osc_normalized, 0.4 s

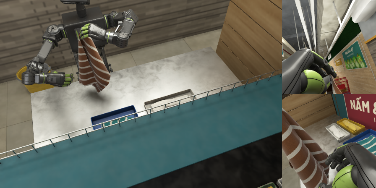R 496 -200 1149, -63 53 -57, 65 76 -1, 39, tips 14 20 124, 21 74 125, 4 74 125, -13 75 122, -28 76 110. L 449 -45 1376, -58 -71 -41, -1 50 -86, 0, tips 15 -51 120, 24 -55 126, 3 -51 124, -12 -48 122, -28 -50 110. Base. Camera 1592 -105 2164, -61 20 -77, 34 94 -2

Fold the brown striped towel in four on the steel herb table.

[0.000, 0.000, 0.000, 0.000, 0.000, 0.000, 0.18, 0.000, 0.000, 0.000, 0.000, 0.000, 0.000, 0.000, 0.000, 0.000, 0.000, 0.000, 0.000, 0.000, 0.000, 0.000, 0.000, 0.000, 0.000, 0.000, 0.000, 0.000, 1.00, 0.000, 0.000, 0.000, 0.000, 0.000, 0.000, 0.000, 0.000, 0.000, 0.000, 0.000, 0.000, 0.000, 0.000, 0.000, 0.000, 0.000, 0.000]
